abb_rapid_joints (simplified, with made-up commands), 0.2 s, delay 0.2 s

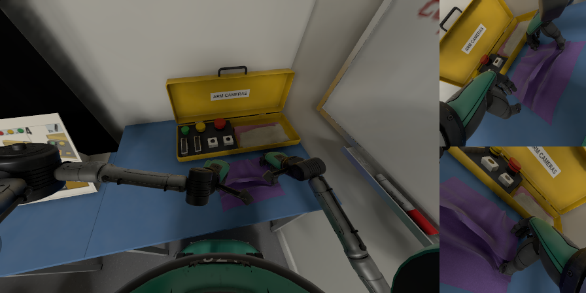R joints -7 23 -8 122 18 -67 3, 417 -196 774, 1 0 -100, 97 26 1, 77, tips 15 -7 123, 21 85 125, 4 85 125, -13 87 122, -28 89 109. L joints 68 36 -99 129 19 -79 82, 345 -5 829, 2 0 -100, -95 33 -2, 30, tips 15 -24 125, 21 -69 125, 4 -69 125, -13 -69 122, -27 -71 110. Torso joints 267. Base. Head 0 46. Camera 122 0 1314, 62 0 -78, 0 -100 0
T_ROB_R: MoveAbsJ [-7.0,22.6,-7.7,121.6,18.2,-66.6,3.4], v10, fine, tool0;
T_ROB_R: g_MoveTo 77.0;
T_ROB_R: Set_thumb [14.7,-6.8,122.8];
T_ROB_R: Set_index [21.0,85.2,125.5];
T_ROB_R: Set_middle [4.0,85.1,124.7];
T_ROB_R: Set_ring [-12.7,87.3,121.9];
T_ROB_R: Set_little [-27.6,88.9,109.2];
T_ROB_L: MoveAbsJ [67.6,36.3,-98.8,129.4,18.6,-78.9,82.4], v10, fine, tool0;
T_ROB_L: g_MoveTo 29.8;
T_ROB_L: Set_thumb [14.7,-24.0,124.6];
T_ROB_L: Set_index [21.4,-68.8,125.3];
T_ROB_L: Set_middle [3.9,-68.7,124.9];
T_ROB_L: Set_ring [-12.7,-69.5,121.8];
T_ROB_L: Set_little [-27.1,-71.5,109.6];
Set_torso [267.0];
Set_base [0.0,0.0,0.0];
Set_head [0.0,45.9];

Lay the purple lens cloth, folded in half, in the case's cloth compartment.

T_ROB_R: MoveAbsJ [-6.6,23.0,-7.4,122.8,18.7,-68.4,3.7], v40, fine, tool0;
T_ROB_R: g_MoveTo 32.7;
T_ROB_R: Set_thumb [16.2,29.2,122.7];
T_ROB_R: Set_index [21.0,69.0,124.0];
T_ROB_R: Set_middle [4.0,75.7,124.0];
T_ROB_R: Set_ring [-12.7,78.6,121.9];
T_ROB_R: Set_little [-27.6,80.2,109.2];
T_ROB_L: MoveAbsJ [67.6,36.3,-98.8,129.5,18.6,-79.0,82.4], v10, fine, tool0;
T_ROB_L: Set_thumb [14.7,-24.1,124.6];
T_ROB_L: Set_index [21.5,-68.9,125.3];
T_ROB_L: Set_middle [4.0,-68.5,125.1];
T_ROB_L: Set_ring [-12.7,-69.7,121.9];
T_ROB_L: Set_little [-27.1,-71.6,109.6];
Set_base [0.1,0.0,0.0];
